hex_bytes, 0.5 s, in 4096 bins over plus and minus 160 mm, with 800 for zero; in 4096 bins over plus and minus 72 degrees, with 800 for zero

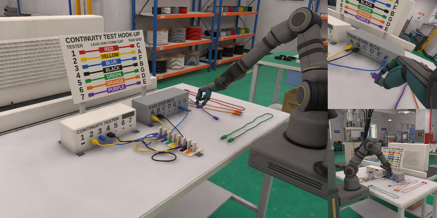R 177 453 1195, -31 90 -30, -70 0 72, 1, tips 14 30 104, 14 49 106, 6 38 53. Base. Camera 525, 1 37 93, 100 -3 0

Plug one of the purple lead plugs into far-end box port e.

84F8258407408019B0FF37FB7728497E588C84E800800800800800800
